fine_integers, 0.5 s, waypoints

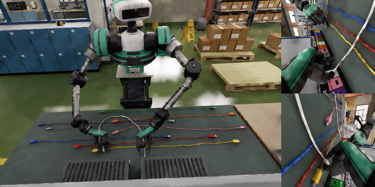R 541 -190 15, 66 23 -71, -32 95 0, 6, tips 15 32 124, 15 62 126, 6 44 74, -10 40 66, -21 39 59. L 603 43 65, 71 0 -70, 1 100 1, 11, tips 16 -28 124, 15 -65 125, 7 -43 74, -10 -40 66, -21 -39 60. Base. Camera 1079 38 795, -81 0 -59, 2 100 -3
54140,-19030,1482,-3866,23400,1636,570,1522,3211,12430,1535,6184,12603,623,4378,7377,-956,4048,6612,-2135,3885,5926,60250,4349,6455,189,23481,13,1128,1564,-2807,12429,1491,-6534,12525,655,-4335,7408,-964,-3996,6601,-2103,-3872,5983,0,0,0

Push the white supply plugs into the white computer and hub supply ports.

54033,-19189,1349,-3867,23401,1631,0,1651,4943,11917,1872,4154,12000,606,4338,7206,-955,4048,6376,-2052,3907,5745,60254,4344,6446,189,23480,14,1148,1550,-2820,12428,1461,-6498,12518,649,-4347,7430,-969,-4001,6600,-2079,-3865,5988,4,-3,-1
